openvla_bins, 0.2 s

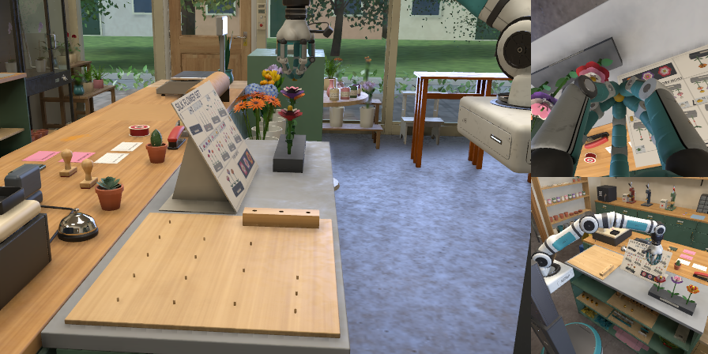R 83 -293 1645, -1 96 28, -99 3 -14, 9, tips 0 -13 146, 12 -4 146, 7 10 146, -7 10 146, -12 -4 146. Base. Camera 484, 1 -96 -29

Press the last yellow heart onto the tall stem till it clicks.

128 128 128 128 128 128 0 128 128 128 128 128 128 128 128 128 128 128 128 128 128 128 126 85 130
